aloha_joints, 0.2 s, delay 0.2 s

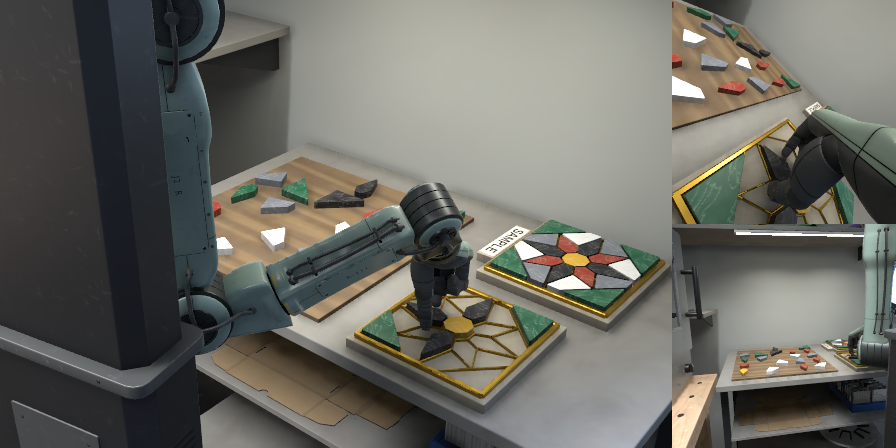R joints 50 -6 121 31 -93 -51, 406 -214 41, 0 -1 -100, 99 14 0, 28, tips 19 24 149, 20 89 150, 8 53 87, -13 48 78. Torso joints 735. Base. Camera -711 -634 821, 78 41 -47, 47 -88 1
[0.876, -0.097, 2.106, 0.534, -1.619, -0.885, 0.24, 0.019, 0.024, 0.149, 0.020, 0.089, 0.150, 0.008, 0.053, 0.087, -0.013, 0.048, 0.078, 0.735, 0.000, 0.000, 0.000]

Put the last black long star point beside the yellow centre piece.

[0.876, -0.088, 2.129, 0.536, -1.647, -0.868, 0.25, 0.019, 0.024, 0.149, 0.019, 0.089, 0.150, 0.008, 0.053, 0.089, -0.013, 0.049, 0.079, 0.735, 0.000, 0.000, 0.000]
